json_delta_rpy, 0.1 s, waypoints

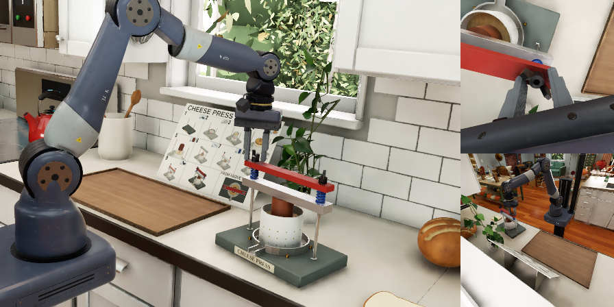R 508 -201 233, 0 0 -100, -41 91 0, 31. Base. Camera -502 -894 539, 77 59 -24, 62 -78 7

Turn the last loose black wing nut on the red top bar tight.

{"arm": {"position": {"x": 0.0, "y": 0.0, "z": 10.0}, "grip": 0.65}, "base": {"forward": 0.1, "left": -0.4, "turn_left": 0.0}}
